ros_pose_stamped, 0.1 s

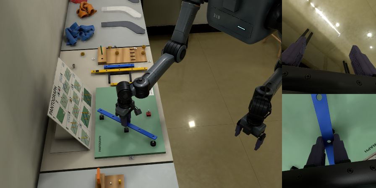R 561 -169 78, 0 0 -100, 96 28 0, 21. L 242 308 128, 0 0 -100, 0 100 0, 94. Base. Camera 1179 676 1220, -48 -56 -67, -76 65 0
right_pose: {position: {x: 0.5609, y: -0.1689, z: 0.0781}, orientation: {x: -0.601, y: -0.799, z: -0.003, w: 0.000}}
right_gripper: {position: 0.0213}
left_pose: {position: {x: 0.2422, y: 0.3081, z: 0.1281}, orientation: {x: 0.000, y: -1.000, z: 0.000, w: 0.000}}
left_gripper: {position: 0.0940}
base: {forward: 0.0000, left: 0.0000, turn_left: 0.000}

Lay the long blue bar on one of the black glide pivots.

right_pose: {position: {x: 0.5609, y: -0.1687, z: 0.0752}, orientation: {x: -0.601, y: -0.799, z: 0.000, w: -0.002}}
right_gripper: {position: 0.0000}
left_pose: {position: {x: 0.2422, y: 0.3082, z: 0.1282}, orientation: {x: 0.000, y: -1.000, z: 0.000, w: 0.000}}
base: {forward: 0.0001, left: -0.0002, turn_left: 0.000}
